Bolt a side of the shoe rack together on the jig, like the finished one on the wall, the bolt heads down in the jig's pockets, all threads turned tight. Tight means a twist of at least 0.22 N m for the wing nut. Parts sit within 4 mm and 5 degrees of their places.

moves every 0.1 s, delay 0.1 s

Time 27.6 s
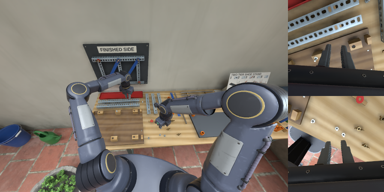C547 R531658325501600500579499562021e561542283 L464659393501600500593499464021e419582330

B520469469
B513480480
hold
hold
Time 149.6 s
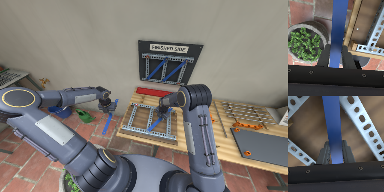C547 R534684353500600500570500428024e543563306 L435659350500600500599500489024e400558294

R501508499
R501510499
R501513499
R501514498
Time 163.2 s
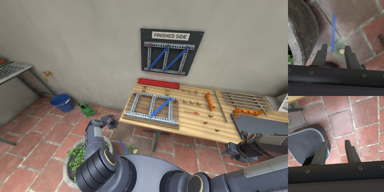C547 R622666281500600500592500460038e591541253 L412774374500600500580500560038e413656322

R500520499e500521500 L500520500e501521500
R500521499e500521501 L500520500e501522500
R500519499e499520500 L500519500e500520500
R500520499e500521500 L500520499e501521500
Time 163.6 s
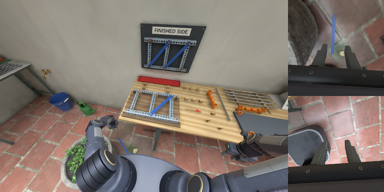C547 R623666281500600500592500460038e591541254 L412774374500600500580500560038e413656322

R500519499e500520500 L500518499e500520500
R500519499e500520500 L500518499e500520500
R500518500e499520500 L499518500e500520501
R500519500e499520500 L500519500e500520501
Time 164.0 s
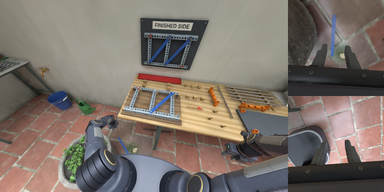C547 R623666281500600500592500460038e591542254 L413774374500600500580500560038e413657322

R500521499e500521501 L500520500e501522500
R500521499e501521501 L500520499e501522500
R500521499e500521500 L500520499e501522500
R500519499e499520500 L500519500e500520501
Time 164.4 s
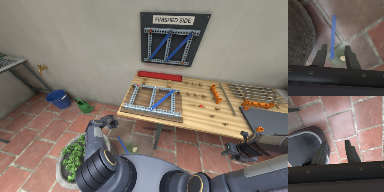C547 R622666281500600500592500460038e592541254 L412774374500600500580500560038e413656322

R500519499e499521499 L500519500e500521501
R500521500e500521500 L500521500e501522500
R500521499e500521500 L500520499e501522500
R500521499e500521501 L500520499e501521500
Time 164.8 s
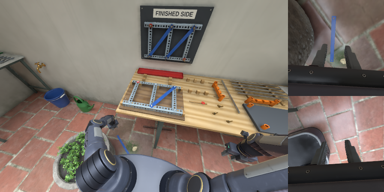C547 R623666281500600500592500460038e591541254 L412774374500600500580500560038e413656322

R500519499e500520500 L500519500e500520500
R500519500e500520500 L500519500e500521500
R500519499e499520499 L500519499e500520500
R500520499e500521501 L500520499e501521500
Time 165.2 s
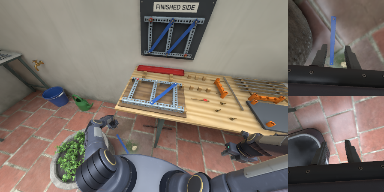C547 R623666281500600500592500460038e591541254 L412774374500600500580500560038e413656322

R500519499e500520501 L500519500e501521500
R500519500e500520500 L500518500e500520500
R500520500e500521500 L500519499e500521500
R500520499e500521501 L500520500e501521500
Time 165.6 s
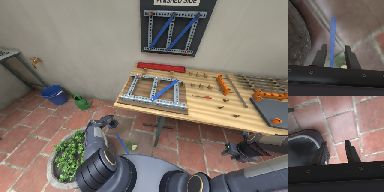C547 R623666281500600500592500460038e591541254 L412774374500600500580500560038e413656322

R500520499e500521501 L500520500e502521500
R500520499e500521500 L500519500e501521500
R500519499e500520499 L500518500e499519500
R500519500e499520499 L500519499e500520500
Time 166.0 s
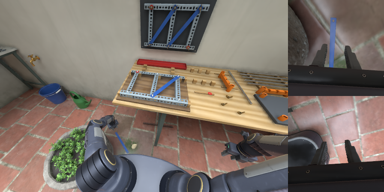C547 R623666281500600500592500460038e591541254 L412774374500600500580500560038e413656322

R500521500e500521501 L500521499e501522500
R500521500e500521501 L500521500e501522500
R500520499e500521500 L500519500e501521500
R500519499e500520500 L500518500e500520500
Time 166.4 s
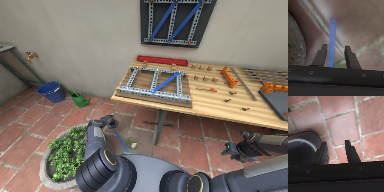C547 R623666281500600500592500460038e591542254 L412774374500600500580500560038e413657322

R500519499e499520500 L500518500e500520500
R500517500e498519498 L500517500e498517501
R500513500e496517495 L500513499e495513502
R500510499e497513497 L500510500e497510501
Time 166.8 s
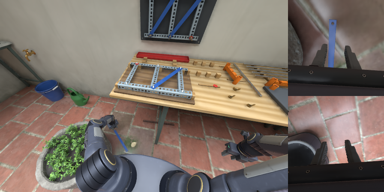C547 R623665281500600500592500460038e591541253 L412773374500600500580500560038e413655322

R500506499e499508499 L500506500e500508500
R500503500e501504501 Le501505500
hold
hold
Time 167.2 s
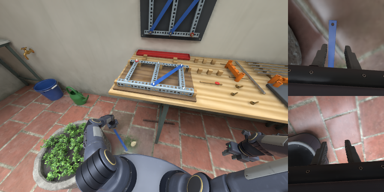C547 R623664281500600500592500460038e590540252 L412772374500600500580500560038e411654322

hold
Le502499503
Le506494508
L500500500e510493511
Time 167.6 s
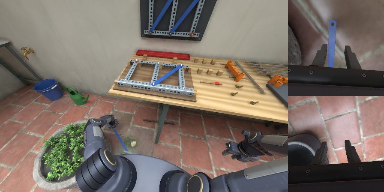C547 R623664281500600500592500460038e590540252 L413772374500600500580500560038e412653323

Le510493510
Le510495509
Le511495509
Le512495509
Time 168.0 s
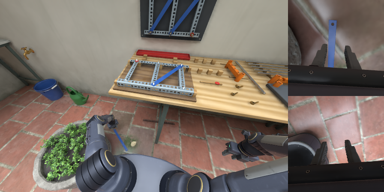C547 R623664281500600500592500460038e590540252 L412772374500600500580500560038e415650327

Le512496509
Le512497508
R500500499 Le513498507
hold
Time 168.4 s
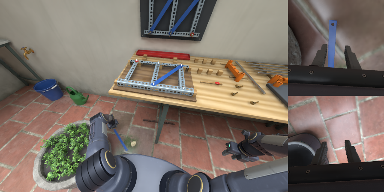C547 R623664281500600500592500460038e590540252 L412772374500600500580500560038e420648331

hold
hold
L506504490500499500500
L513510480
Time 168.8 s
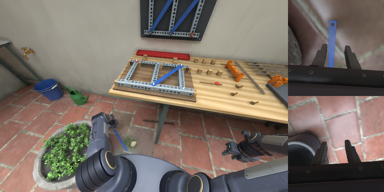C547 R623664281500600500592500460038e590540252 L413772374500600501580500561038e422648332

L518515472499499500500
L520517467
L521518465500499500500
L520517468
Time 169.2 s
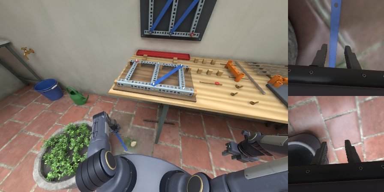C547 R623664281500600500592500460038e590540252 L420779361500600500579500562038e424647333

L517514473500499500500
L513510480
L507505490
hold
